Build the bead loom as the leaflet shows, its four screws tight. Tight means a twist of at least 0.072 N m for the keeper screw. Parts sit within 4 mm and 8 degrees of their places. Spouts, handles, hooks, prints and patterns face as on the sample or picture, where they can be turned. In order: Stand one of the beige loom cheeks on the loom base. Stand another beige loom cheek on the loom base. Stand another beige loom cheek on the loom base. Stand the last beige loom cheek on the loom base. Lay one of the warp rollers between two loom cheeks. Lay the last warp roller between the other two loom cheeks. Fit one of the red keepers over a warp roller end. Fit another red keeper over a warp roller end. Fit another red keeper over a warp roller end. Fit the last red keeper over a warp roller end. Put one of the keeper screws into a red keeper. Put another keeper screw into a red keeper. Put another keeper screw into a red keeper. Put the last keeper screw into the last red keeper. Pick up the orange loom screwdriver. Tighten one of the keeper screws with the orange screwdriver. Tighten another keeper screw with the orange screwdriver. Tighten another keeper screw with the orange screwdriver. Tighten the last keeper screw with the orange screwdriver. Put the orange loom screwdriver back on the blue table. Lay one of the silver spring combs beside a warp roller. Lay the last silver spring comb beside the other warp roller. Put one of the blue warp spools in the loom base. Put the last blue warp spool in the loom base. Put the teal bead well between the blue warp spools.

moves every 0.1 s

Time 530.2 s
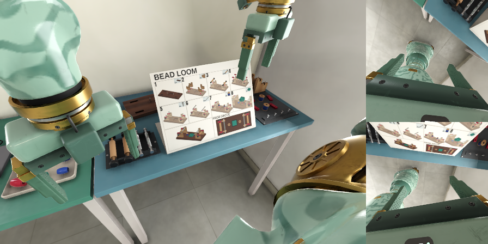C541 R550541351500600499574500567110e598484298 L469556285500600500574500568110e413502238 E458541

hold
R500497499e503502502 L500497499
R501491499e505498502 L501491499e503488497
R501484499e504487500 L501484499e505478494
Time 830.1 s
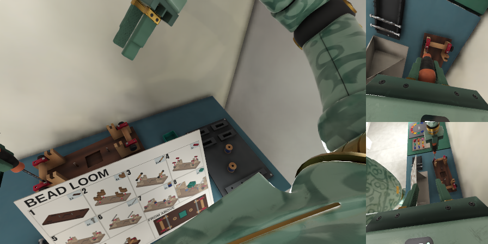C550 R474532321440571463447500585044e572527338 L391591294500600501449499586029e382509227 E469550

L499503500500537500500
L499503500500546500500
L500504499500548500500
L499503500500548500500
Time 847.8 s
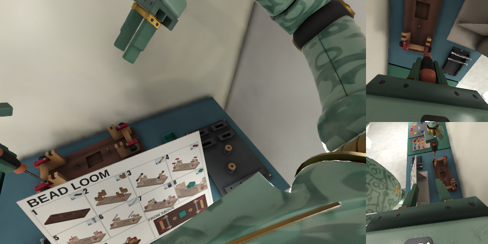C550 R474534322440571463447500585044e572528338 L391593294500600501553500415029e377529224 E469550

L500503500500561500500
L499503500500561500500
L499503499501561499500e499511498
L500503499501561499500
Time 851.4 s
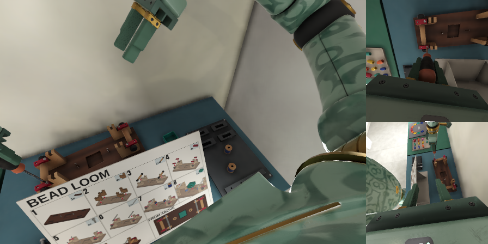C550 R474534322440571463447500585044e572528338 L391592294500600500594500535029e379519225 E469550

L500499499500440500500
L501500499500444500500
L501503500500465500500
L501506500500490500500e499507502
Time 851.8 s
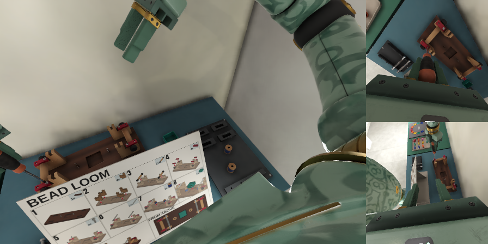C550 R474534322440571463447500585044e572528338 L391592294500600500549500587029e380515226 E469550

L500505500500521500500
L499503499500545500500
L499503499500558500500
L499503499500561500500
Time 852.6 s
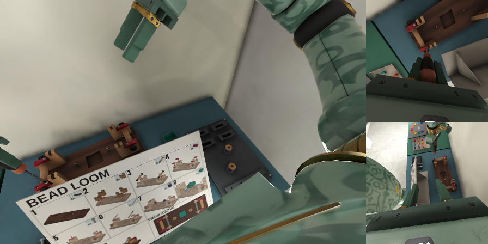C550 R474534322440571463447500585044e572528338 L391593294500600500596500473029e377525224 E469550

L500503499500561500500
L500503499501561500500
L500503499501561500500
L500503500500561500500
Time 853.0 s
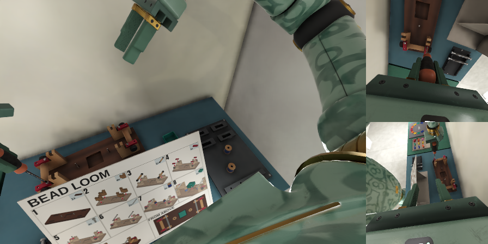C550 R474534322440571463447500585044e572528338 L391594295500600501552500415029e377531224 E469550

L500503500500560500500
L500503500500560500500
L500503499501561499500
L499503499501561499500
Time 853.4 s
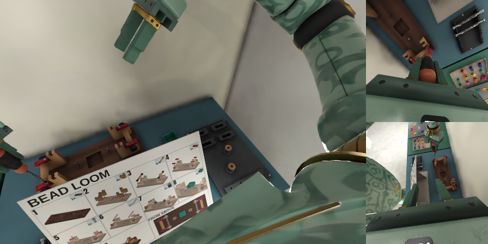C550 R474534322440571463447500585044e572528338 L391594295500600500460500408029e377536224 E469550

L500503499500561500500
L500503500500561500500e500510499
L500503500500561500500
L500503499500560499500
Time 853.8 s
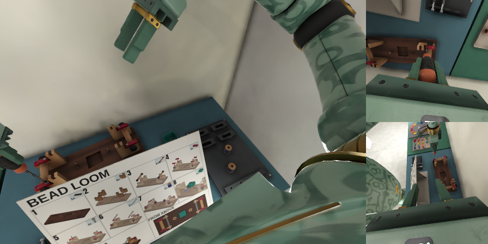C550 R474534322440571463447500585044e572528338 L391593295500600500408500461029e377539223 E469550

L500503499501560499500
L500503499501557499500
L500503499500537500500
L500503500500515500500
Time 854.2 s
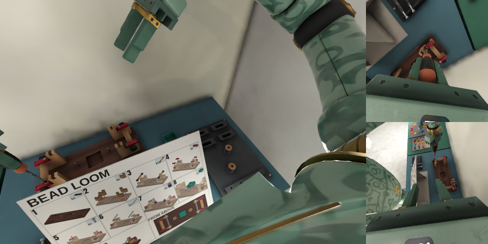C550 R474534322440571463447500585044e572528338 L391593294500600500409500541029e377543223 E469550

hold
hold
L500499499
L500496499500497500500
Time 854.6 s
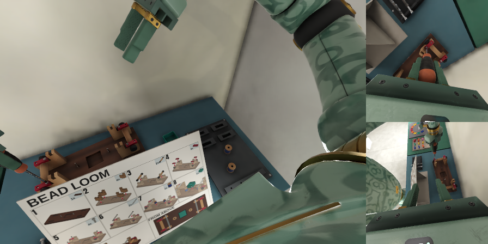C550 R474534322440571463447500585044e572528338 L391593294500600500410500543029e377543223 E469550

L499495499500477500500
L500496500500455500500
L500498500500443500500
L500499500500441500500
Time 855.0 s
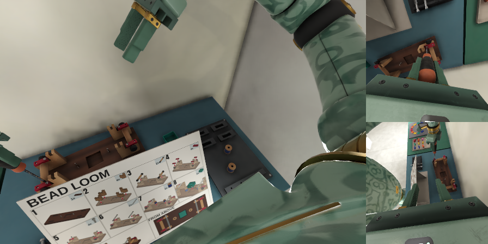C550 R474534322440571463447500585044e572528338 L391592294500600500400500503029e377540223 E469550

L500499499500440500500
L500499499500441501500e500485502
L500499500500441501500
L500499500500441500500
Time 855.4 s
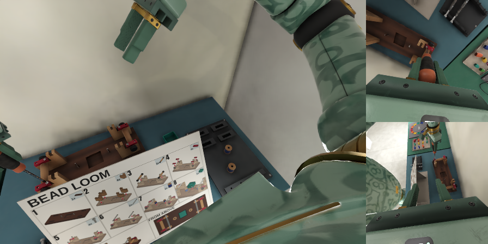C550 R474534322440571463447500585044e572528338 L391592295500600500441500419029e377535223 E469550

L500499500500440500500
L500499499500440500500
L501499499500441500500
L500499499500441500500
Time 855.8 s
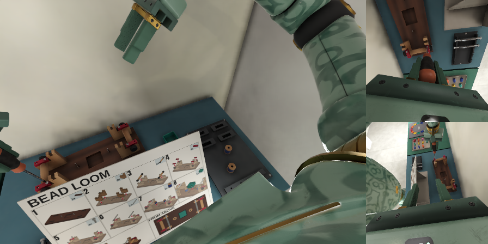C550 R474534322440571463447500585044e572528338 L391592294500600501512501401029e377531223 E469550

L500499500499440500500e502486504
L500500500499440500500
L500499500500441500500
L501499499500441500500
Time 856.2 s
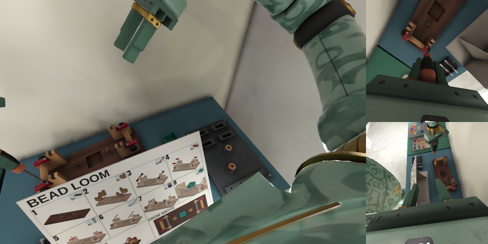C550 R474534322440571463447500585044e572528338 L390592294500600500583500444029e377525224 E469550

L501499499500441500500
L501499499500440501500
L500500499500440501500e504485504
L500500499500441500500
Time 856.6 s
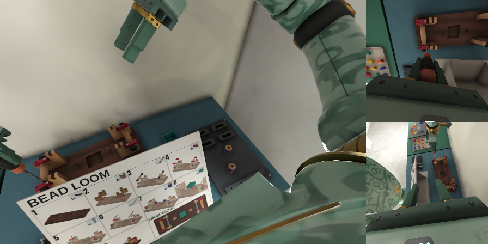C550 R474534322440571463447500585044e572528338 L391592294500600500593500536029e378520225 E469550

L500499499500441500500
L501499500500444500500
L501503500500464500500
L501506500500486500500
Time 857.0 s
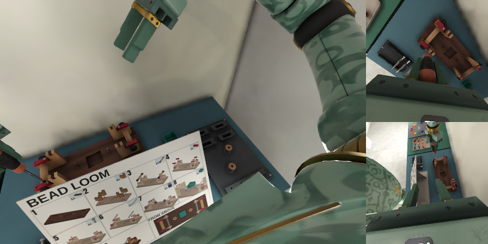C550 R474534322440571463447500585044e572528338 L391592294500600500546500589029e380515226 E469550

L500505499
hold
hold
hold
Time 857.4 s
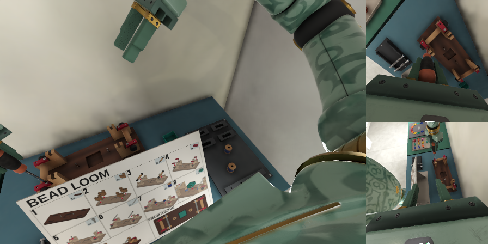C550 R474534322440571463447500585044e572528338 L391593294500600500544500590029e380516226 E469550

L500503499500524500500
L500503499500548500500
L500503499500560500500e496512496
L499503499500558500500
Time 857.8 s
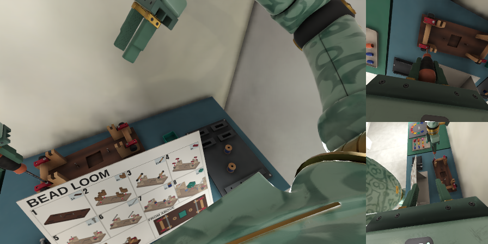C550 R474534322440571463447500585044e572528338 L391593294500600501588500547029e379519225 E469550

L499503500500545500500
L499503500500530500500
L500503499500523500500
L500503499500521500500
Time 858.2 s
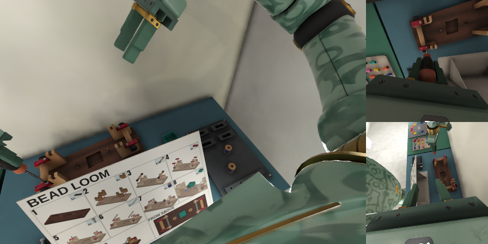C550 R474534322440571463447500585044e572528338 L391593294500600500600500505029e378522225 E469550

L500503499500521500500
L499503499500521500500
L499503499500521500500
L500503500500521500500
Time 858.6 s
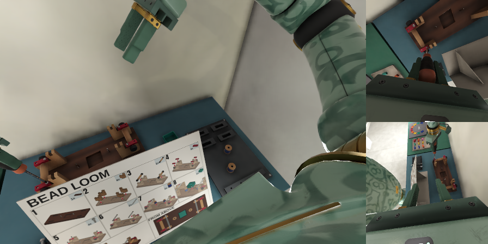C550 R474534322440571463447500585044e572528338 L390593295500600501597500477029e377524224 E469550

L500500500500496500500
hold
hold
L500500499500501500500
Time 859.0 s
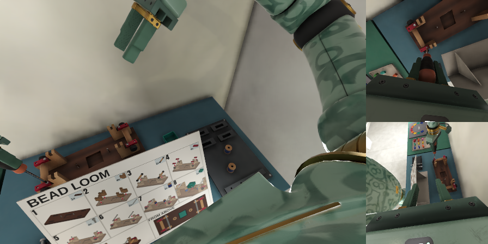C550 R474534322440571463447500585044e572528338 L391593295500600500599500485029e378524224 E469550

hold
L500500499500506500500
L500501500500526500500
L500502500500542500500
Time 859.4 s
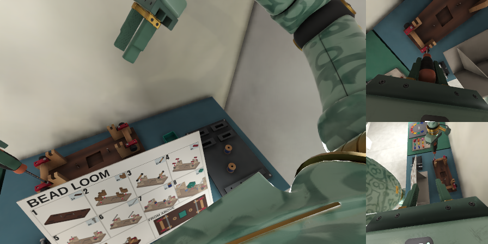C550 R474534322440571463447500585044e572528338 L391593295500600500592500462029e377525224 E469550

L500502499500532500500
L500502499
L500502499500503500500
hold
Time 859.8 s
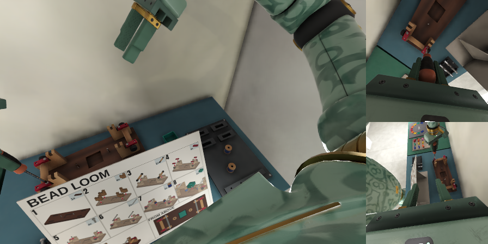C550 R474534322440571463447500585044e572528338 L390593294500600501583500445029e377527224 E469550

hold
R500500500500500500504 L500501500500497500500
L500498499500493500500
L500489499500494500500
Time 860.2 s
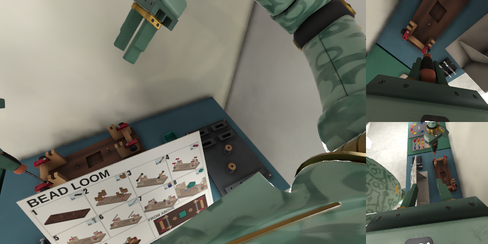C550 R474534322440571463447500585048e572528338 L391593294500600501586500450029e377527223 E469550

L501476499
L506459497500499500500
L512448495499496499500
L521447492495481492500
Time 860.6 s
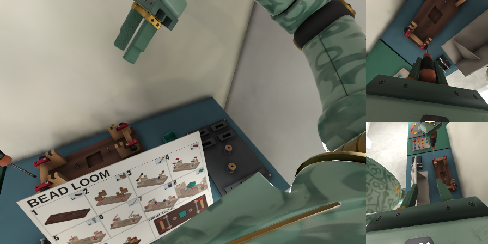C550 R474534322440571463447500585048e572528338 L394576293502600500589498455029e378519222 E469550

R499500499 L531454490492465485500e508467499
R491505500500499500500 L538465494492456480500e506474495
R481511501500497500500 L541474501495453478500
R467521501500492500500 L540482510498453477500
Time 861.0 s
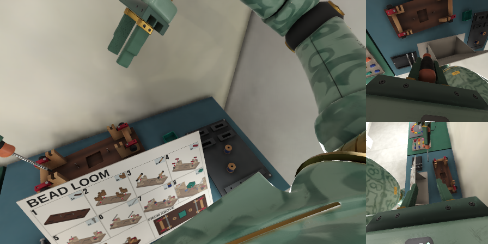C550 R469537322441571461444500583048e568529339 L409562292530595502594470515029e380509220 E469550

R456528501500487500500 L539487518502453477500
R450533500500483500500 L537490527506453478500
R449534500500482501500 L535492533509454480500e496502486
R454531499500485501500 L531494535510461484500e500496495
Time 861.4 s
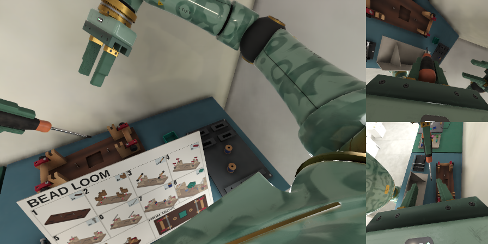C550 R449551322453570447426500567048e546535340 L424559304545582536555443561029e378510215 E469550

R463526498501489501500 L528496533510470488500e504492505
R475519497 L522498525507483493500
R485512497 L515501516503493497500
R493505499500500500500 L507501508
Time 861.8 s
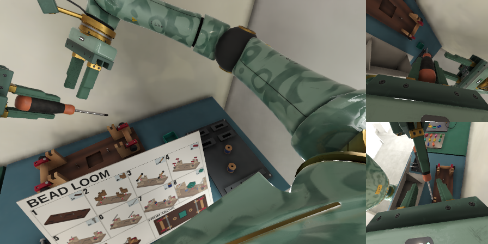C550 R439558321456571444421500562048e532539337 L431559313542575551536435566029e380507218 E469550

R497501499500500500500
hold
hold
R501500500
